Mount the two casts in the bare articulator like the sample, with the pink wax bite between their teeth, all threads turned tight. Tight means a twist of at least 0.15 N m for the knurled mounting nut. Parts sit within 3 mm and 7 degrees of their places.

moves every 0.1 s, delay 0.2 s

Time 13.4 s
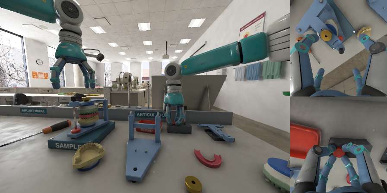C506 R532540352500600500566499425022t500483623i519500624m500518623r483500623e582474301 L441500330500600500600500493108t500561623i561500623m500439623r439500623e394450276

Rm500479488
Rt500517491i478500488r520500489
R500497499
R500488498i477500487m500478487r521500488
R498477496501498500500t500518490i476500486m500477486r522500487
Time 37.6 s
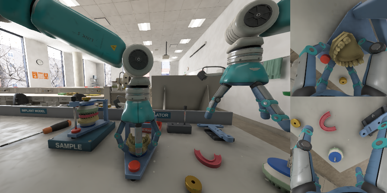C506 R560520310500600500600500500126t500427623i596500608m500572623r410500614e624458276 L495540309500600500491500600058t500555623i532500623m500484623r470500623e432458290

Li522500500m500469500r474500500
Lt500504500i518500500m500467500r480500500
Lt500498501r491500500
Lt500494500
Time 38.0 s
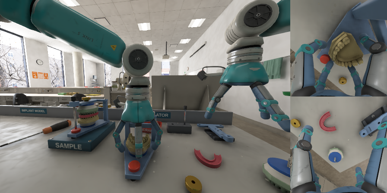C506 R560520310500600499600500500126t500427623i596500609m500572623r410500614e624458276 L495540310500600500491500600074t500562623i541500623m500474623r459500623e432458290

Lt500493500
Lt500493500
L500497499t500495500
L500494499
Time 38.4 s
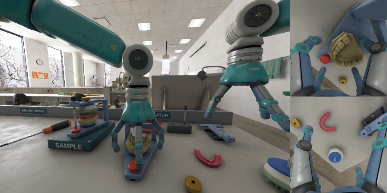C506 R560520310500600499600500500126t500427623i596500609m500572623r410500614e624458276 L495540310500600500491500600100t500560623i554500623m500446623r445500623e431458290

L500487499
R498500499501501500500t500505500m500496500r494500495 L500479499e498487496
R489508501500508500500t500512500m500488500 L497468498e495479493
R479518503500516500500r494500495 L492460496e488476491
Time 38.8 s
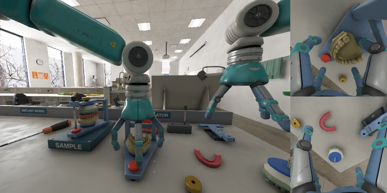C506 R560520310500600499600500500126t500427623i596500609m500572623r410500614e624458276 L495539309500600500491500600096t500555623i554500623m500446623r445500623e431457289

R471527505500521500500t500510499m500490499 L476461494
R469531505500523500500t500507499m500490499 L460467491
R475531504500519500500t500506500m500489500 L450474489
R483526502500512501500t500506500m500488500 L446479490
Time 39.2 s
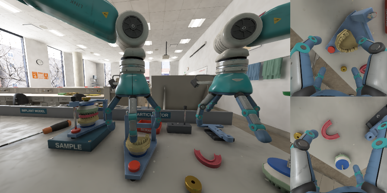C506 R552527311500600500598500480108t500439623i596500609m500560624r405500609e617461283 L490524308500600500491500600096t500555623i554500623m500446623r445500623e425448286

R492516500500506501500t500506500m500495500 L445483493
Rt500507500m500496500 L444485496
Rt500507500m500497500 L443488499
Rt500499501m500493500 L444493502
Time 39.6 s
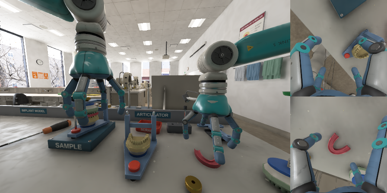C506 R544538313500600499592500461089t500447623i596500609m500549623r404500609e611467290 L468514305501600500491500600096t500555623i554500623m500446623r445500623e403442277

Rt500507500i498500502m500480497r502500502 L445501505500499501500e464505474
Rt500502500i500500499m500499500r500500499 L448509507e470507477
L456516507
Ri501500499r499500499 L467519506
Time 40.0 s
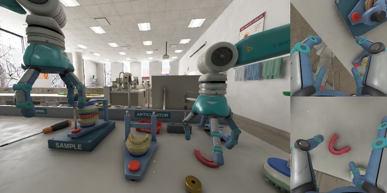C506 R544538313500600499592500460078t500451624i596500609m500542623r404500609e611467290 L444512305501600500490500600096t500555623i554500623m500446623r445500623e385444266

L483512504
Ri502500498r498500498 L495503501
Ri503500497r497500497
Rm500501500
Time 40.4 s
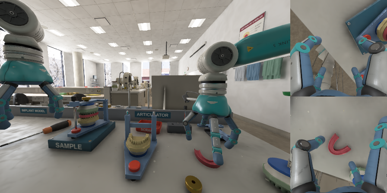C506 R544538313500600499592500461077t500454623i594500611m500544623r406500611e611467289 L429519308500600500490500599096t500555623i554500623m500446623r445500623e377448261

R500501499i502500498r498500498
R502511499500502500500e499502501
R503521499500504500500
R502523500
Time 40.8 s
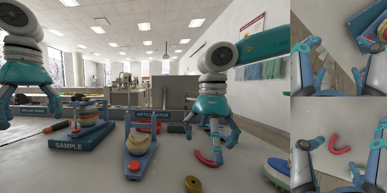C506 R544539313500600500592500460078t500454623i594500611m500545623r406500611e611467290 L429519308500600500490500599096t500555623i554500623m500446623r445500623e377448261

R501519499i502500498r498500498
R501510499
R500502499
Ri502500498r498500498
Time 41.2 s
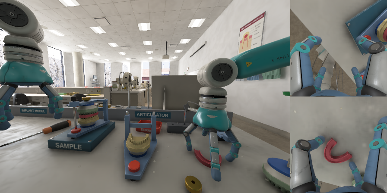C506 R545548313500600499590500457078t500454623i593500612m500545623r407500612e610471290 L429519308500600500490500599096t500555623i554500623m500446623r445500623e377448261

Rt500504500i504500496m500496500r496500496
Rt500505500m500495500
Rt500505500
Rt500505500m500495500
Rt500505500m500495500
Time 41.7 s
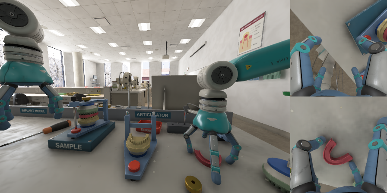C506 R546549313500600499590500457075t500456623i592500612m500545623r408500612e610471291 L429519308500600500490500599096t500555623i554500623m500446623r445500623e377448261

Rt500505500m500495500
Rt500505500m500495500
Rt500505500m500495500
Rt500505500m500495500
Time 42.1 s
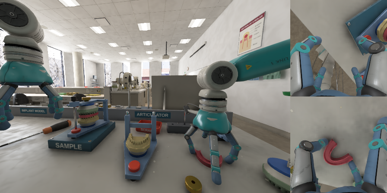C506 R546549313500600499590499457067t500462623i592500612m500543623r408500612e610471291 L429519308500600500490500599096t500555623i554500623m500446623r445500623e377448261

Rt500506500m500495500
Rt500503499i504500497m500496500r496500497
Rt500505498i502500498m500490499r498500498
Rt500506498i498500502m500487498r502500502
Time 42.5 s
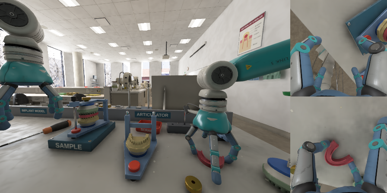C506 R546549313500600499590499457062t500467624i592500612m500542623r408500612e610471291 L429519308500600500490500599096t500555623i554500623m500446623r445500623e377448261

Rt500507498i494500504r506500504
hold
Ri495500504r505500504
Ri494500504r506500504
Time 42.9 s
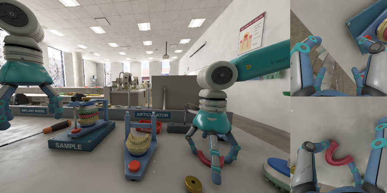C506 R545549313500600499590500457060t500468623i590500613m500541623r410500613e610471291 L429519308500600500490500599096t500555623i554500623m500446623r445500623e377448261

R499497499
R497488499
R492477500501498500500i495500503r505500503
R482468501501496500500i495500503r505500503
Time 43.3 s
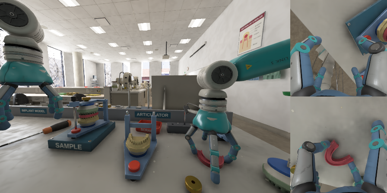C506 R545548312500600499590500457060t500468623i584500618m500541623r416500618e610471291 L429519308500600500490500599096t500555623i554500623m500446623r445500623e377448261

R471464501500493500500
R462462502500491500500
R457461503500490500500
R453463503500489500500
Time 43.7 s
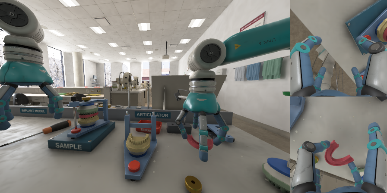C506 R536535313500600500593500464060t500468623i580500620m500541623r420500620e605466292 L429519308500600500490500599096t500555623i554500623m500446623r445500623e377448261

R451467503500488500500
R447476503500488500500
R446488503500488500500e448495507
R452508502500489500500
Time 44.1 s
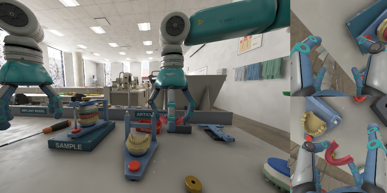C506 R518522315500600500598500478060t500468623i579500621m500541623r421500621e588460298 L429519308500600500490500599096t500555623i554500623m500446623r445500623e377448261

R462523502501491500500
R478529501501494501500
R491526500
R498515499
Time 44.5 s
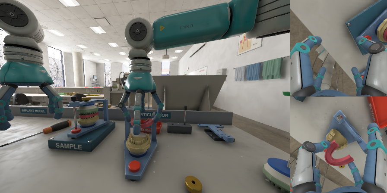C506 R498524316501600500600499494060t500468623i579500621m500541623r421500621e568462300 L429519308500600500490500599096t500555623i554500623m500446623r445500623e377448261

R499504499500500500500
hold
hold
R501501499
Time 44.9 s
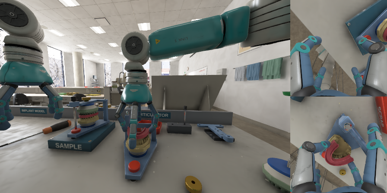C506 R495531317500600500600500497060t500468623i579500621m500541623r421500621e565466301 L429519308500600500490500599096t500555623i554500623m500446623r445500623e377448261

R501504499
R500505499
R500505499
R500504499
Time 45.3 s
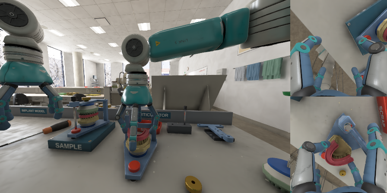C506 R495533317500600500600500497060t500468623i579500621m500541623r421500621e565467301 L429519308500600500490500599096t500555623i554500623m500446623r445500623e377448261

R500503499
R500502499
hold
R500499499500499500500
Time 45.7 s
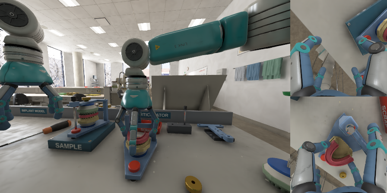C506 R495535316500600500600500497060t500468623i579500621m500541623r421500621e565468301 L429519308500600500490500599096t500555623i554500623m500446623r445500623e377448261

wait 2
Rt500505499m500491499
R500498499t500502500m500497500
Rt500499500m500501500
Rt500498500m500502500
Rt500497500m500503500
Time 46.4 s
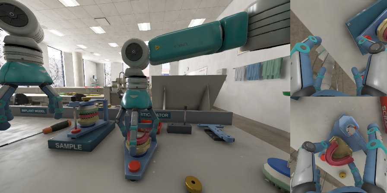C506 R495535316500600500600500498061t500467623i579500621m500541623r421500621e565468301 L429519308500600500490500599096t500555623i554500623m500446623r445500623e377448261

Rt500496500m500504500
Rt500491500i508500495m500505500r492500495
Ri513500492m500502500r487500492
Ri514500491m500498500r486500491
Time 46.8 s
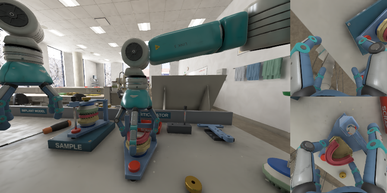C506 R495535316500600500600500498066t500464623i579500621m500544623r421500621e565468301 L429519308500600500490500599096t500555623i554500623m500446623r445500623e377448261

R501498499
R501497499i506500495r494500495
R500494499t500495500m500504500
R500485499t500488500i503500497m500512500r497500497
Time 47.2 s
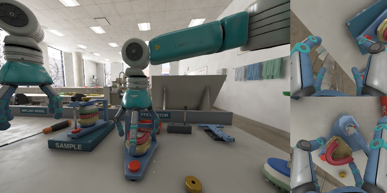C506 R495535316500600500600500498074t500457623i592500612m500544623r408500612e565468301 L429519308500600500490500599096t500555623i554500623m500446623r445500623e377448261

R501476499500501500500i503500497r497500497
R508465497500504500500i503500497m500508500r497500497
R519459493500509500500i502500498r498500498
R536466488500518500500
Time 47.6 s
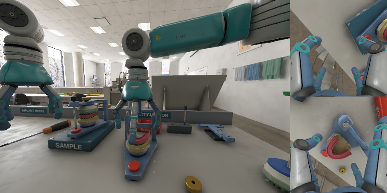C506 R496528316500600500600500496094t500446623i593500612m500554623r407500612e566465301 L429519308500600500490500599096t500555623i554500623m500446623r445500623e377448261

R552479483500526500500
R560490481500530500500i502500498r496500496
R562497480500531500500i504500496
R561501480499531499500e557491476
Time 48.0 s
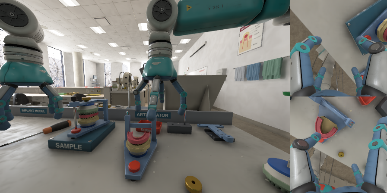C506 R513516311499600500594501467097t500445623i592500612m500555623r408500612e581456298 L429519308500600500490500599096t500555623i554500623m500446623r445500623e377448261

R561503481499531499500
R561502481500531500500
R562503480500531500500
R561505481499531500500
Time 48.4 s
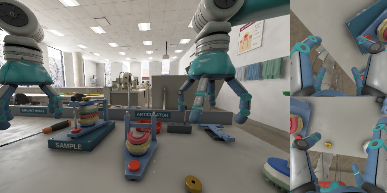C506 R539516303500600500570500428097t500445623i592500612m500555623r408500612e606453288 L429519308500600500490500599096t500555623i554500623m500446623r445500623e377448261

R557509482499529499500
R545516486500523499500
R530522490500516500500
R515515495499508500500
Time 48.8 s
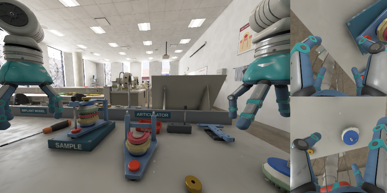C506 R564520295500600500532500405097t500445623i592500612m500555623r408500612e628454269 L429519308500600500490500599096t500555623i554500623m500446623r445500623e377448261

R505505498
hold
hold
Ri503500497r497500497
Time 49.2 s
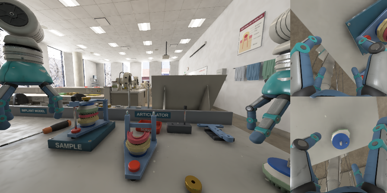C506 R570525293500600499522500402097t500445623i592500612m500555623r408500612e634457262 L429519308500600500490500599096t500555623i554500623m500446623r445500623e377448261

Rt500497501i501500500m500503501r499500500
Rt500491501i493500505m500509501r507500505
Rt500488501i486500509m500514501r515500509
Rt500489500i482500510m500514499r518500510
Rr514500507
Rt500494499
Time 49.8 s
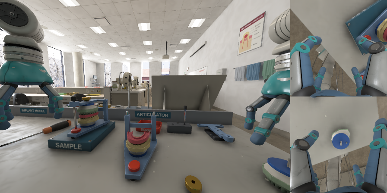C506 R570525293500600499523500403108t500439624i589500614m500561624r411500614e634457262 L429519308500600500490500599096t500555623i554500623m500446623r445500623e377448261

hold
hold
R500504499501501500500t500504499i495500500m500496500r505500500e498498501
R501509499500502500500t500512500i487500500m500488500r513500500
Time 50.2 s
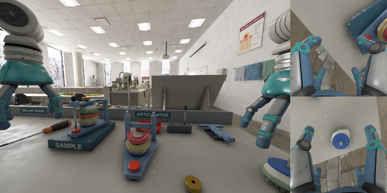C506 R570525293500600499523500403126t500429624i574500623m500572623r426500623e634457262 L429519308500600500490500599096t500555623i554500623m500446623r445500623e377448261

R501512499500503500500m500488500
R501513499500503500500t500510500i489500500m500489500r512500500
R500512498500502500500t500507500i496500500m500496500r505500500
R500512498500501500500i495500500m500496500r505500500
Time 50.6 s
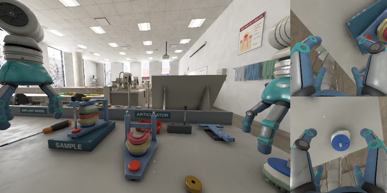C506 R570528293500600500521500402116t500435623i565500624m500565624r435500623e634457263 L429519308500600500490500599096t500555623i554500623m500446623r445500623e377448261

R500512499t500498501i493500501m500494501r507500501
R500513500t500496500i498500500m500498500r502500500
R500512500t500501500i499500500
R500512499t500505500i493500500m500494500r507500500
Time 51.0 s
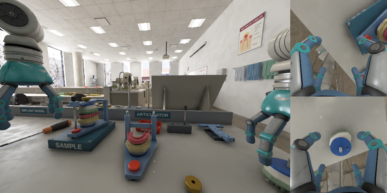C506 R570535293500600500518500402100t500443624i556500623m500557624r444500623e633460265 L429519308500600500490500599096t500555623i554500623m500446623r445500623e377448261

R500512499t500513500i482500499m500483499r517500499
R500512499t500502500i498500500m500498500r502500500
R500512499t500498499i506500499m500505499r494500499
R500511500t500495499r489500500
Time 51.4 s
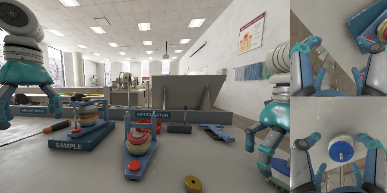C506 R570541293500600500518500402091t500446624i549500624m500550624r451500623e633462267 L429519308500600500490500599096t500555623i554500623m500446623r445500623e377448261

R500507499i509500499
Ri504500500m500503500
Ri501500500
Rt500508500i494500500m500495500r504500500
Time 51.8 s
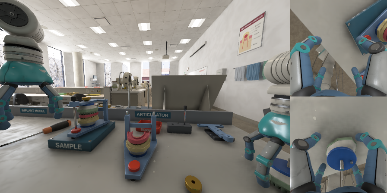C506 R570546293500600500518500402096t500445623i555500623m500554623r446500623e633465268 L429519308500600500490500599096t500555623i554500623m500446623r445500623e377448261

Rt500507500i494500500m500495500r505500500
Rt500505500i494500500m500495500
Ri494500500m500495500r505500500
Ri494500500m500495500r505500500
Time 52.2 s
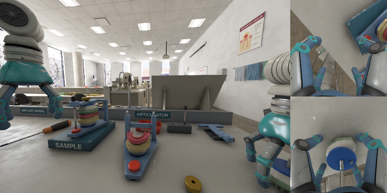C506 R570546293500600500518500402089t500450623i553500623m500552623r447500623e633465268 L429519308500600500490500599096t500555623i554500623m500446623r445500623e377448261

Ri494500500m500495500r505500500
Rt500502500i500500501m500495500r505500500
Rt500503500i501500500m500495500r505500500
Rt500504500m500495500r505500500
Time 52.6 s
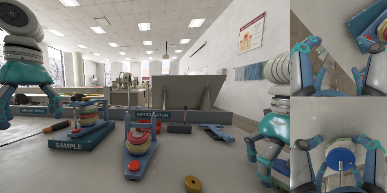C506 R570546293500600500518500402083t500451623i547500623m500547623r453500623e633465268 L429519308500600500490500599096t500555623i554500623m500446623r445500623e377448261

Rt500504500m500501500r505500500
Rt500505500m500502500r505500500
Rt500505500m500502500r505500500
Rt500505500r505500500
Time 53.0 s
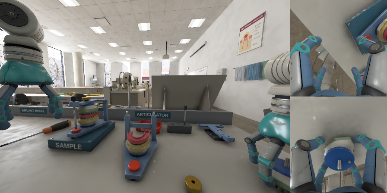C506 R570546293500600500518500402076t500455623i548500623m500544623r458500623e633465268 L429519308500600500490500599096t500555623i554500623m500446623r445500623e377448261

Rt500505500r505500500
Rt500505500r505500500
Rt500505500r505500500
Rt500501500r505500500
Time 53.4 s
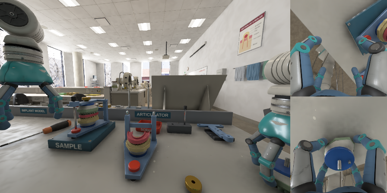C506 R570546293500600500518500402072t500460623i548500623m500545623r463500623e633465268 L429519308500600500490500599096t500555623i554500623m500446623r445500623e377448261

Rt500503500i495500500m500496500r504500499
Rt500509498i485500499m500485498r514500496
Rt500516495i475500496m500475495r522500492
Rt500518494i473500494m500473493r525500490
hold
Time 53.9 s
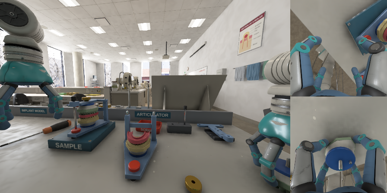C506 R570546293500600500518500402068t500463623i548500623m500545623r467500623e633465268 L429519308500600500490500599096t500555623i554500623m500446623r445500623e377448261

Ri474500495m500475494
Ri475500495
hold
R499496500
R495487500500497500500
R489478500500492500500
R477476500500483500500e486488514
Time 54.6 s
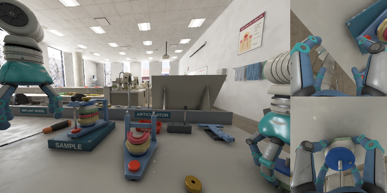C506 R570545293500600500518500402065t500464623i545500623m500542623r468500623e633465268 L429519308500600500490500599096t500555623i554500623m500446623r445500623e377448261

R467478500500474500500
R460481502501469500500
R457484503501467500500
R457486505500466500500
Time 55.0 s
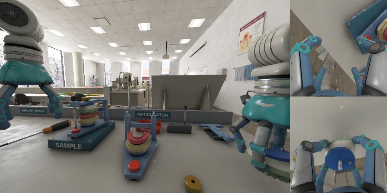C506 R559536293500600500546500411065t500464623i545500623m500542623r468500623e627460274 L429519308500600500490500599096t500555623i554500623m500446623r445500623e377448261

R457487506500466500500
R457487508500466500500e461497525
R457487508500466500500e461496522
R458487510500466500500i475499495m499475494r524499491e462499519
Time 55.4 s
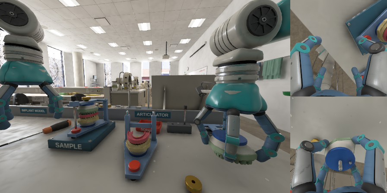C506 R540531296500600500583500445065t500464623i545500623m500542623r468500623e612459287 L429519308500600500490500599096t500555623i554500623m500446623r445500623e377448261

R459488512501466501500i475499495m499475494r524499491e461501516
R459487513501466501500i475499495m499475494r524499491e463501513
R459486514500465500500i475498495m499475494r524499491e462500511
R460487516500465500500i475498495m498475494r524498491
